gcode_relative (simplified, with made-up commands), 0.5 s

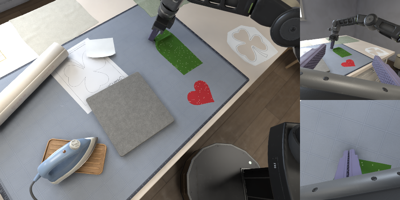R 629 -592 19, 25 -6 -97, -24 -97 0, 2. L 389 49 269, 8 -99 -7, -98 -7 -17, 110. Camera 672 -9 637, -7 -41 -91, -99 -5 10

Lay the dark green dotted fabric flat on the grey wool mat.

T1 G91 G1 X17.8 Y14.8 Z9.6 A-1.2 B-3.5 C6.8 S0.0
T2 G91 G1 X0.3 Y-0.2 Z-0.1
